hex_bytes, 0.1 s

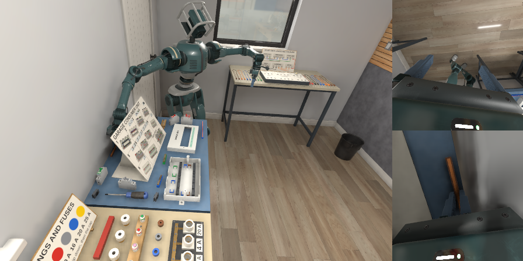R -431 829 965, -21 96 -16, -98 -21 3, 11. L 515 650 1639, 0 100 1, -34 1 -94, 110. Base. Camera 847, 4 58 81, 100 -6 0

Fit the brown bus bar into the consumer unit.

8068107D0800800800FFF800800800800800800000800800800
